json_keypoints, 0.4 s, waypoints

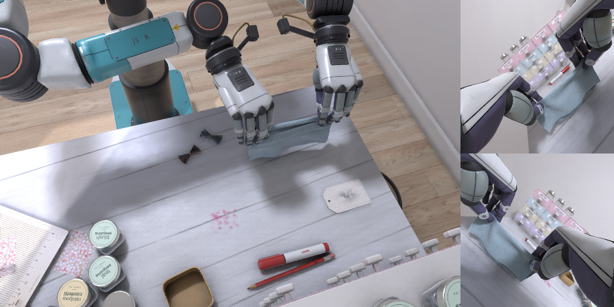R 516 180 848, 40 11 -91, 88 23 42, 0, tips 16 40 122, 22 53 120, 4 51 124, -13 48 119, -28 50 106. L 510 313 847, 41 -8 -91, -89 18 -41, 0, tips 17 -46 119, 22 -60 122, 4 -57 122, -12 -54 120, -28 -56 107. Camera 823 -4 1405, -45 18 -88, 30 95 5
{"right": {"points": [467.4, 166.9, 956.7, 506.7, 177.7, 843.4, 524.3, 182.3, 851.7], "thumb": [15.9, 39.9, 121.8], "index": [21.6, 52.6, 120.5], "middle": [4.2, 50.5, 123.5], "ring": [-12.6, 47.7, 119.3], "little": [-28.0, 49.6, 106.1]}, "left": {"points": [460.8, 323.1, 956.1, 500.7, 315.3, 842.8, 518.5, 311.6, 851.1], "thumb": [16.5, -46.3, 118.7], "index": [21.6, -60.0, 122.1], "middle": [4.0, -56.6, 121.7], "ring": [-12.2, -54.0, 119.7], "little": [-27.8, -55.8, 107.3]}}

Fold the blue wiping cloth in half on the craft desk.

{"right": {"points": [463.0, 166.3, 946.7, 502.3, 177.1, 833.4, 519.9, 181.7, 841.7], "thumb": [17.4, 58.0, 113.6], "index": [20.4, 42.7, 116.5], "middle": [4.7, 43.9, 120.3], "ring": [-12.6, 47.7, 119.2], "little": [-27.8, 50.9, 106.3]}, "left": {"points": [456.3, 322.5, 946.1, 496.3, 314.6, 832.8, 514.1, 310.9, 841.1], "thumb": [17.2, -55.3, 114.1], "index": [20.4, -50.2, 118.9], "middle": [4.2, -53.7, 120.5], "ring": [-12.2, -53.9, 119.7], "little": [-27.6, -56.5, 107.8]}}
